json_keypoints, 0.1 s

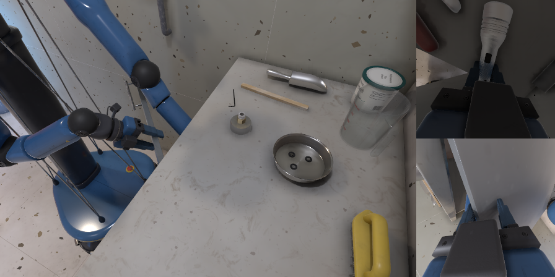R 451 26 843, 54 55 -64, -44 -47 -77, 51. L 631 117 539, 26 -7 -96, 41 -90 18, 28. Camera 842 -366 1460, -29 58 -76, 90 44 -1
{"right": {"points": [386.7, -39.4, 919.9, 466.8, 42.7, 869.8, 435.2, 9.6, 815.4]}, "left": {"points": [599.3, 126.1, 654.5, 640.7, 95.6, 543.4, 621.0, 139.0, 534.7]}}

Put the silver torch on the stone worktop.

{"right": {"points": [386.8, -39.1, 916.5, 466.7, 42.1, 865.5, 436.0, 10.6, 813.1]}, "left": {"points": [601.2, 128.5, 654.7, 638.2, 110.4, 541.6, 630.0, 128.5, 537.8]}}
